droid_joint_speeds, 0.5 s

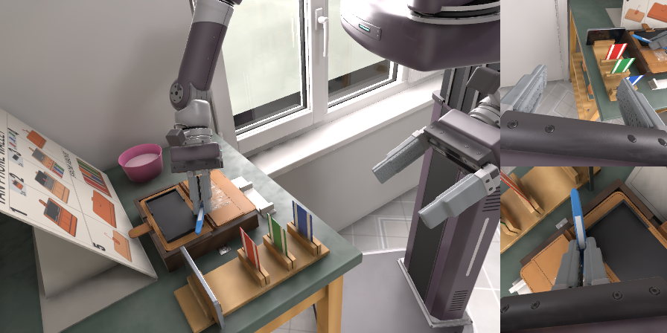R joints -30 89 -4 65 73 32 55, 484 182 64, 1 58 -81, 100 -2 0, 10. L joints 121 29 68 109 -91 -56 146, 176 356 194, 85 20 -49, 20 -98 -6, 94. Torso joints 856. Base. Camera 359 706 499, 3 -83 -56, -99 4 -12

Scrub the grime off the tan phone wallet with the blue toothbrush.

[0.03, -0.08, 0.07, 0.10, 0.16, 0.00, -0.22, 1.00, 0.01, 0.00, 0.00, 0.00, -0.01, 0.00, 0.00, 0.00, 0.000, 0.000, 0.000, 0.000]
